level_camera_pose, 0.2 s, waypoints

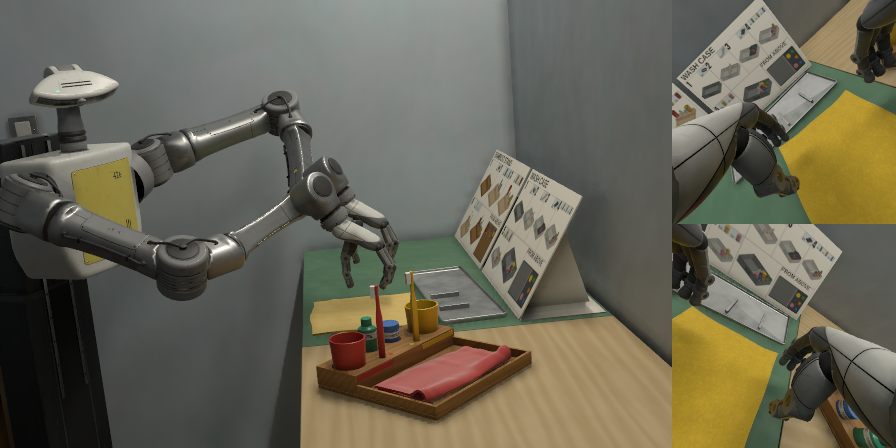R 18 525 1898, -6 100 1, 99 6 -11, 56, tips 13 15 134, 25 87 135, 7 87 135, -11 87 131. L 36 520 2086, -6 100 2, -99 -6 11, 56, tips 13 -15 134, 25 -87 135, 7 -87 135, -12 -87 131. Base. Camera 1416, -2 20 98, 100 10 0
R504631724494600501599506489056t500500500i500500500m500500500r500500500 L509630771494600502401494511056t500500500i500500500m500500500r500500500 B500500500

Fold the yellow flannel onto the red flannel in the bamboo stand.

R502642727498600500600502496056 L504641775497600501400497504056
